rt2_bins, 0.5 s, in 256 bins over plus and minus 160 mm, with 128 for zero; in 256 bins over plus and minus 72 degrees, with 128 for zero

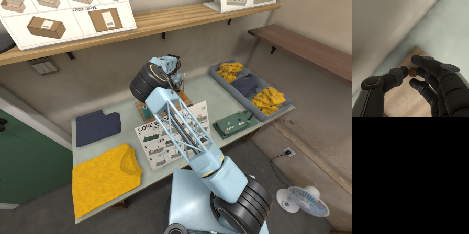R 894 301 852, 29 1 -96, -30 -95 -10, 15, tips 0 -16 174, 30 10 175, 0 23 180, -30 9 175. Base. Camera 14 210 1596, 59 5 -81, 9 -100 0

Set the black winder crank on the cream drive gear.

0 51 126 154 128 128 156 254 128 124 130 128 130 129 128 129 129 128 130 129 128 128 128
